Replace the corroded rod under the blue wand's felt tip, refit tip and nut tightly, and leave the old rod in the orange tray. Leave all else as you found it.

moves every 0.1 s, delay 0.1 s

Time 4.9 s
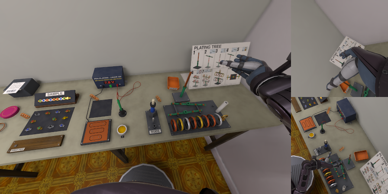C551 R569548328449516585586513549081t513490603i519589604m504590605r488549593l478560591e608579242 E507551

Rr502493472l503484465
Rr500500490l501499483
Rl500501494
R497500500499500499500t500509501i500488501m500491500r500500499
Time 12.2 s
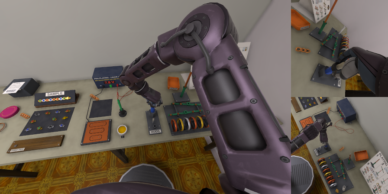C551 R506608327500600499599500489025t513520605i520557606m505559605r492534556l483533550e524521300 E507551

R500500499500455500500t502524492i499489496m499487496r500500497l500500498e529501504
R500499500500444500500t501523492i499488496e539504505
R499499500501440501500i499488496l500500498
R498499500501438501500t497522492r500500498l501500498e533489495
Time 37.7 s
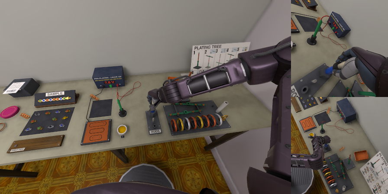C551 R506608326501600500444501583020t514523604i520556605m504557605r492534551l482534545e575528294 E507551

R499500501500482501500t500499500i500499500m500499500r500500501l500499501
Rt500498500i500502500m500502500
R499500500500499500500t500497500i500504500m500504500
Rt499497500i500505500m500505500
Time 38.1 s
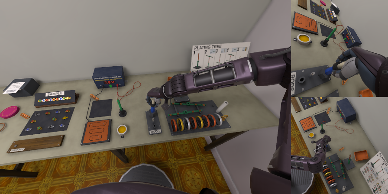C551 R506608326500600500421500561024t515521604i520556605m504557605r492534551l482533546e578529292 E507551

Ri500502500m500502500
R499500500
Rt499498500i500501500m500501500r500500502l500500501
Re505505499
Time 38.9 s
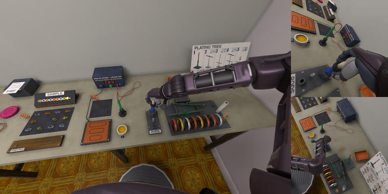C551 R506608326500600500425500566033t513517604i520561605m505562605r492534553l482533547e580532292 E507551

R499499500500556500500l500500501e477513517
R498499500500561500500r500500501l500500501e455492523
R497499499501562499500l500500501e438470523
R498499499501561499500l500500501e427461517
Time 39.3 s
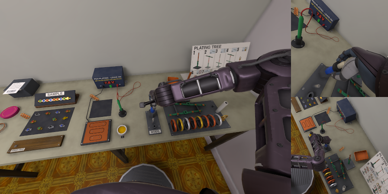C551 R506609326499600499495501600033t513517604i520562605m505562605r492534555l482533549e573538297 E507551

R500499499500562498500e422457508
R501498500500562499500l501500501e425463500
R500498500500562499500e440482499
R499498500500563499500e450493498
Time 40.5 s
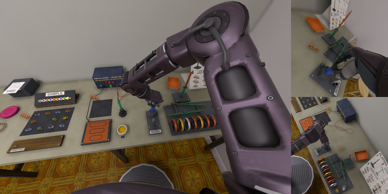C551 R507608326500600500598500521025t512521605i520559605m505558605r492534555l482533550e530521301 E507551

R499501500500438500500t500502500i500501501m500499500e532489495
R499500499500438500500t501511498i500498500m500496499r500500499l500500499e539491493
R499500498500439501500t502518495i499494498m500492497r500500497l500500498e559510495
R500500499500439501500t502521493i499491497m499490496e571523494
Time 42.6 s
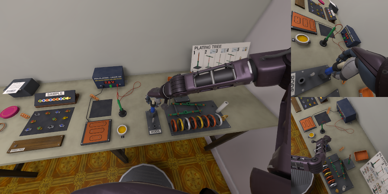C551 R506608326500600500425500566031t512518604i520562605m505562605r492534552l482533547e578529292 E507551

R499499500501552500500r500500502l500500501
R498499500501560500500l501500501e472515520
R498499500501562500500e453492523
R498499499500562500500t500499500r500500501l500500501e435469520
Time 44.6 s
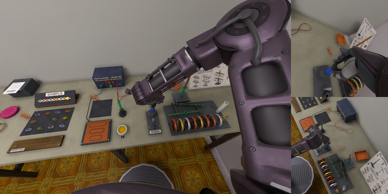C551 R507608326501600500551500586023t513521605i520557605m505557605r492534555l482533549e542519300 E507551

R500500500500439501500t502520494m499489496l501500498
R500500500500439501500i499490497m499488496r500500498l501500498e563516484
R499500499500438500500r500500498l500500498e555515481
R499500499501442500500m500489496r500500498l500500498e544516483
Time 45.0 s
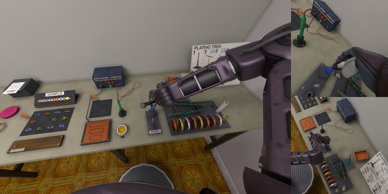C551 R506608326500600499471501596021t513523604i520556605m504556605r492533552l483533547e566525297 E507551

R500501500500450501500e526508488
R499500501500465501500t500510497i499495499m500494498e511501494
R498500501501483501500t499500500i500500501m499500500r500500501l500500501
R498500501501494500500t500498500i500502500m500502500
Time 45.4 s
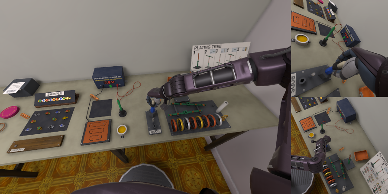C551 R506608326500600500422500563022t513522604i520556605m505556605r492533550l482533545e577529292 E507551

Rt500496500i500504500m500504500e503502499
Rt500496500i500505500m500505500
Ri500503500
Rm500502500r500500501l500500501
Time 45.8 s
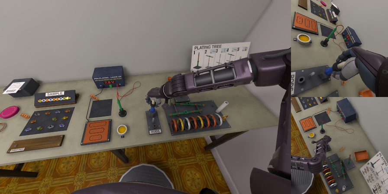C551 R506608326500600500420500561031t513518604i520561605m504561605r492533552l482533546e578529292 E507551

R499498499i500501500m501501500r500500502
R499493499r500501503l500500502e502499498
R499488499l500500502e506499496
R499486499r500500502
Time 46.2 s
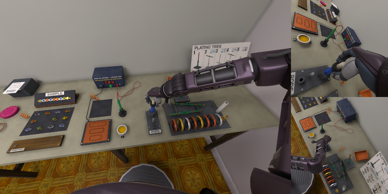C551 R506607326500600500421500561033t513517604i520562605m505562605r492534554l482533548e579529291 E507551

R500488499t500505500i500495500m500495500l500500502
R499492499
Rt500505500i500495500m500495500
Rt500504500i500495500m500495500
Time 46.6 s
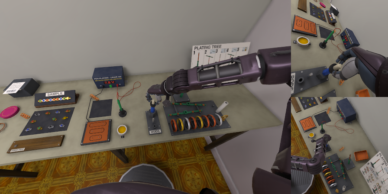C551 R507603326500600500421500561025t513521605i520558605m505558605r492533555l482533550e580527290 E507551

Rt500504500i500495500m500495500
Rt500504500i500495500m500495500
Rt500504500i500495500m500495500
Rt500504500i500495500m500495500
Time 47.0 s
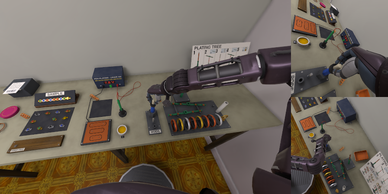C551 R506603326500600500421500561016t513524605i520552605m505553605r492533555l482533550e580527290 E507551

Rt500505500i500495500m500495500
Rt500505500i500495500m500495500
Rt500502499i500498499m500499499
Rt500508497i499497498m500496497l500500499
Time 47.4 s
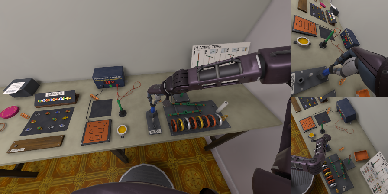C551 R506603326500600500421500561008t513527605i520547606m505548606r492533555l482533550e580527290 E507551

Rt501514494i498495497m500494496r499500498l501500498
R502500497t502518493i498493497m500492496
R504499495t501516494i498492497r500500497l501500498
R504497495t501515495l501500498
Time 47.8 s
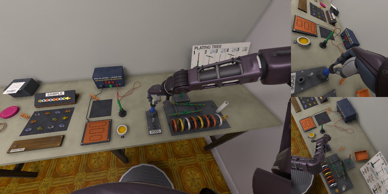C551 R507603326500600500421500561006t513530604i520547605m506549605r491533554l482533548e580527290 E507551

R502494497m499491496r500500498
R501491498t501514495r500500498l500500498
R501488497e504496495
R500487497r500500498l500500498e505499495
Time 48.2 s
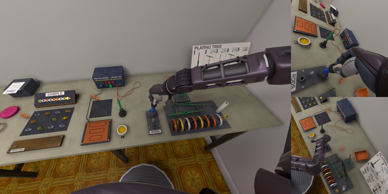C551 R508601325500600500421500561006t513530604i520548605m505549605r492533551l483533546e582526288 E507551

R500487497e506499495
R501485497r500501498l500501498
R502484496
R503483495
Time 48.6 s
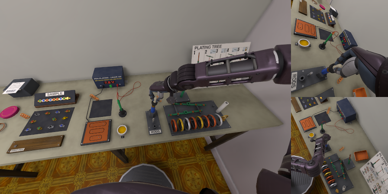C551 R509596324500600500421500561006t513530604i520548605m505550606r492534549l482533544e583525286 E507551

R503484495
R502486496r499501499l500501499
R498490498
R489494499
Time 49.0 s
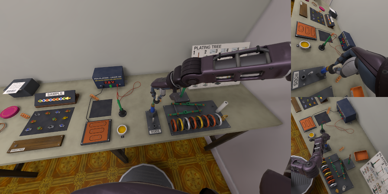C551 R510590324500600501421499561006t513530604i520547605m505549605r492534548l482534543e585522284 E507551

R480497498
R476499497t500514495i499492497r500501499
R478500497
R486500498
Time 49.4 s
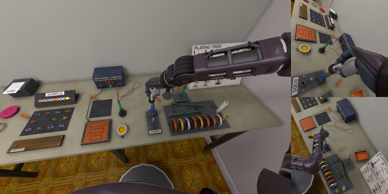C551 R503589323500600500421500561006t513530604i520547605m505549605r491535547l482535543e581521286 E507551

hold
hold
hold
hold
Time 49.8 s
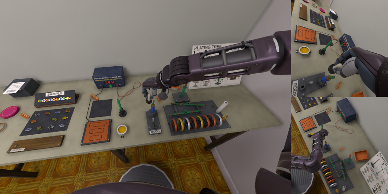C551 R501589322500600500421500561006t513530604i520547605m505549605r491536547l482535543e578520288 E507551

hold
R494499494500502500500t499513496i498494498r500501500
R488501488500505500500t499512496
R479507480500509499500m500492496
R474516476500513499500t500512496i499495498m500493497
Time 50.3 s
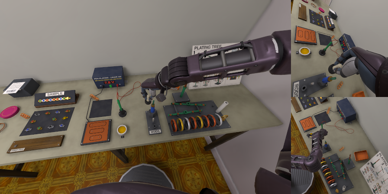C551 R500589321500600500422500562006t513529604i520547605m505548605r491536547l482535543e577520288 E507551

R476531479500516500500e474521524
R482545484500518501500t500511496
R489554490500517501500
R492556493500517501500
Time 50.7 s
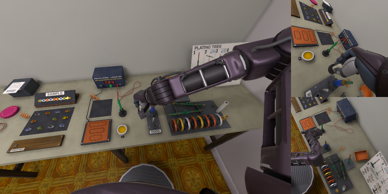C551 R491600313501600500436500577006t513529604i520547605m506549605r491536547l482535543e568528297 E507551

R494555495500516500500e479554516
R495551495500515500500e480549511
R496542496500511500500
R497532497500507500500
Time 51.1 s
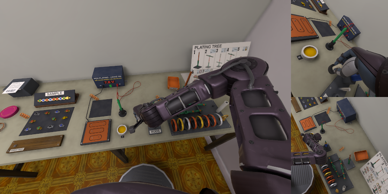C551 R489621311500600500455500589006t513529604i520547605m506548605r491536547l482535543e560548304 E507551

R499523498500504499500
R499517498t500508497i499497499m499495497
R499509499t500503499i500499499m500498499
R499504500t500499500i500501500m500501500
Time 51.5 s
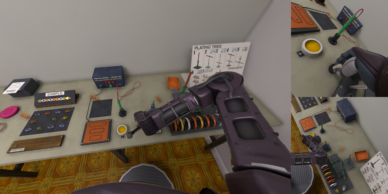C551 R488631310500600499461501592006t513529604i520547605m506548605r491536547l482535543e557559304 E507551

Rt500497500i500503500m501504500
Rt500496500i500505500m500506500
Rt500489500i500514500m500513500r500498502l500500502
Rt500492500m500512500r500499502l500499503
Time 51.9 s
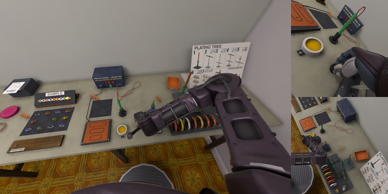C551 R488633310501600500461501592013t513525604i520550605m506552605r491536547l482535543e557560304 E507551

Rt500495500i500510500m499510500r500498505l501498505
R499499499i499504500m499506500l500499503
R499494499i499500500l500500503
R499488499i500498500m500500501r500500502l500500502e500489501
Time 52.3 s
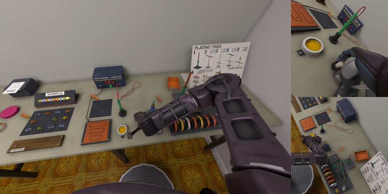C551 R488633310501600499461501592033t513518604i520562605m505564605r492534552l482533547e557560304 E507551

R500480500m500496500e500481501
R499475500r500500502
R499475499r500500502l500500501
R499479499
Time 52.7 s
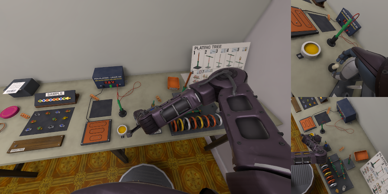C551 R488627310500600500461501592031t513518604i520561605m505562605r492534554l482533549e557554305 E507551

R500487499
R499494500
Rl501500500
hold
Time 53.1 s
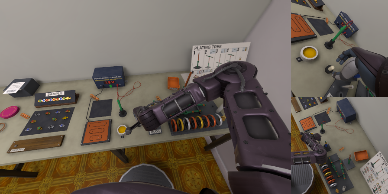C551 R488621310500600500461501592031t513518604i520561605m505561605r492534555l482533550e558550304 E507551

hold
Ri500502501m500499500
Rt500494501i499509502m500492497
Rt500484501i496518501m499480482
Rt500476500i496523499m500477466
Rt500478498i495519497m502484466
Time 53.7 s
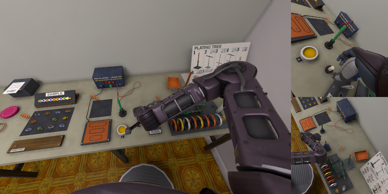C551 R488621310500600499461501592036t512512605i519570607m504551599r492534555l482533550e558550304 E507551

Ri495511497m501495479
Rm500500490
Rm500501495
Ri500501500
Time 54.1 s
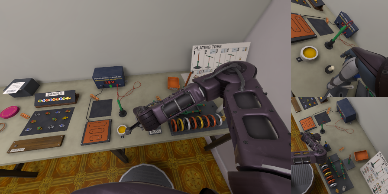C551 R488621310500600499461501592059t512490604i513588604m505536565r492534555l482533550e558550304 E507551

R500498500500501502500t500511501i500488501m500500499
R501493501500502504500i500488502
R502486501499503507500t500514501i500486501
R504478502498505511500t500511500i500488500e521490492
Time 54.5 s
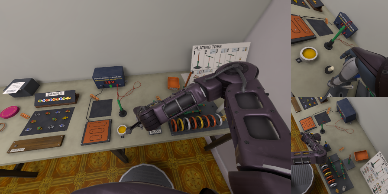C551 R488620310498600499462500593047t513498605i512579605m505537563r492534555l482533550e560550304 E507551

R505472503498507514500t500511500i500489500
R506468504497508516500t500511500i500489500
R508466505497509518500t500510500i500488500
R510467506497509518500t500509500i500494500
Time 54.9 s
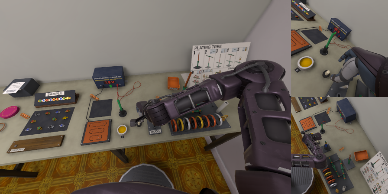C551 R490610311481598497470497595027t513511605i512566606m505537563r492534555l482533550e569546300 E507551

R512471508497509518500t500508500i500494500
R514476510497509518500t500502499i500494499
R516482511497509519500t500503500i500497500e535508474
R518488513497509519500t500504499i500495499
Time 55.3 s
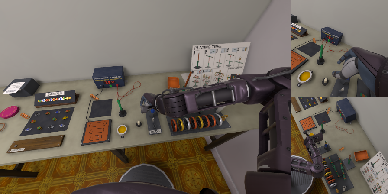C551 R493599314460592497482495598014t513520605i513558606m505537562r492534555l482533550e583547292 E507551

R521494515497509518500t500502500i500501500
R524498517497509518500t500501500i500501500
R524503517497508517500
R520507515497508516500
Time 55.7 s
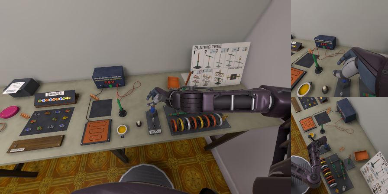C551 R501594320436577500496497600010t513523604i513555605m505537562r492534555l482533550e595552281 E507551

R514512511498506512500
R507519508499503507500
R502523505
R498522503
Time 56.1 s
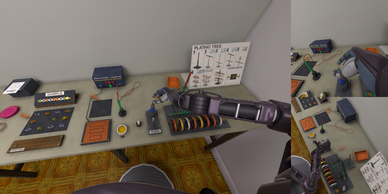C551 R507598326424565503505500600011t513523604i513555605m505537563r492534555l482533550e600560274 E507551

R497515501e497510501
R498507500e499502501
hold
R499500499
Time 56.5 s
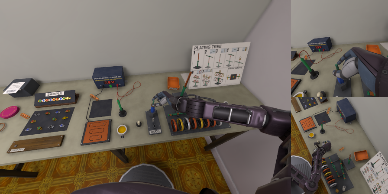C551 R507605327423564503505500600011t513523604i513555605m505537563r492534555l482533550e600565274 E507551

hold
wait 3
Rt500505500i500495500
hold
Rt500505500i500495500
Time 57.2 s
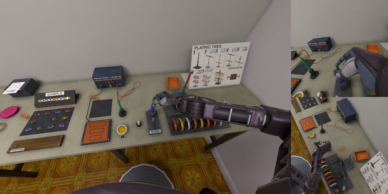C551 R507605326423564503505500600008t513525604i513553605m505537563r492534555l482533550e600564274 E507551

Rt500504500i501495500
R500499499t500504500i501495500
Rt500504500i501495500
Rt500501500i501495500
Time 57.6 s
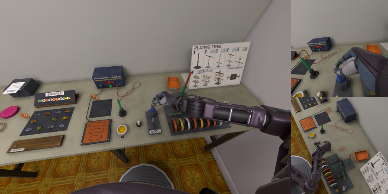C551 R507605326424564503505500600001t513529605i514548606m505537563r492534555l482533550e600564274 E507551

R499500500t500504498i500495498
R498500503t501509497i501491496m500500498r500500498l500500499
R498500506t502514495i502489495m500500497l500500498
R498498505r500500497
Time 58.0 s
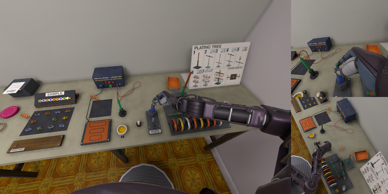C551 R507605327423564503505500600000t513530604i514546605m505537562r492534554l482533549e600564274 E507551

R499496503t501512496m500500497l501500498
R500493502r500500498l501500498
R500491502m500500497r500500498
R500490503
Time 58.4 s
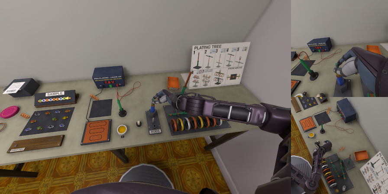C551 R507603328423564503505501600000t513530604i515545605m505537558r492534552l483533547e599563275 E507551

R500490503m500500497r500500498l500500498
R499490503
R499490502
R499490502m500500498r500501498l500501498
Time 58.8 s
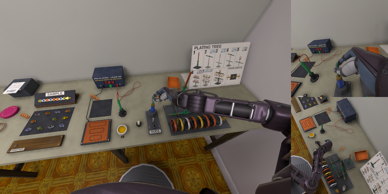C551 R507600329424564503505500600000t514530604i515545605m505537555r492534550l482533545e599561275 E507551

R500489502
R500488501
R499489500
R499491500t502509497i500492497m500501499r499501499l500501499
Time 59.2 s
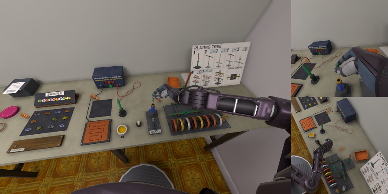C551 R508596330424564503505500600000t512532604i515545605m505537553r492535548l482534543e600558275 E507551

R499493500t503504499i500495498l500501500
R499495499t503503499i500496498m500500501r500501500l500500501
Rm500499502r500500502
Rt501504499i500496499m500499503l500499502
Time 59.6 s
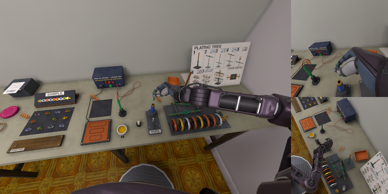C551 R508593330424564503505500600000t513532604i514545605m505538553r492535548l482535543e600556275 E507551

Ri500497499
hold
R499500501500501500500t500503499r500500501
R500501504500503499500m500500501l501500501
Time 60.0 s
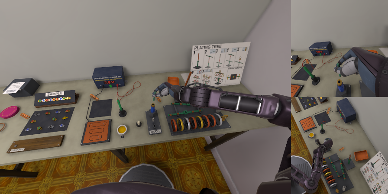C551 R508593330424564503505500600000t514532604i514545605m505537556r491535549l482534545e600556275 E507551

R502501508499507498500e496497505
R503502513498511496500e495497508
R504502518498514495500
R505503521497517494500
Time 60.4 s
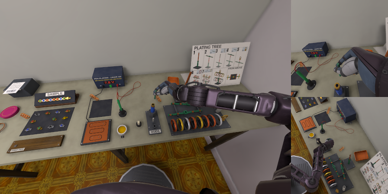C551 R509594334426567510515502599000t513532604i514545605m505537557r492535550l482534546e598555277 E507551

R506503523497518494500
R506504523497518494500
R506504524497519494500
R506504523497519494500e482497518
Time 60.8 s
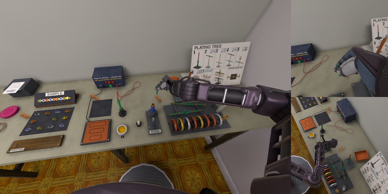C551 R512595344436573524538504592000t513532604i514545605m505537557r492535550l482534546e593556283 E507551

R507504523497519494500e481494518
R507504523497518494500
R507505522497518494500
R508505521497518494500e477490517
